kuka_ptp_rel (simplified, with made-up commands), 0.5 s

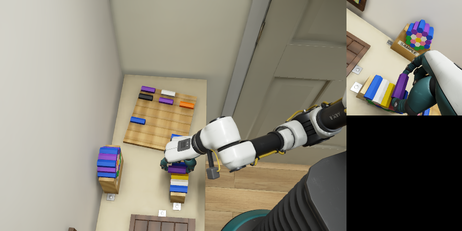R joints -11 17 123 0 -78 33, 382 -319 136, 3 4 -100, 92 -40 1, 32, tips 15 14 124, 15 78 125, 6 45 65, -10 42 57, -22 41 52. Torso joints 452. Camera 533 33 1040, -19 -50 -85, -95 32 2

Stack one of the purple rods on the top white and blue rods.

PTP_REL {A1 1.41, A2 -7.81, A3 -0.86, A4 -5.03, A5 -0.31, A6 -5.74}
GRIP(17.2)
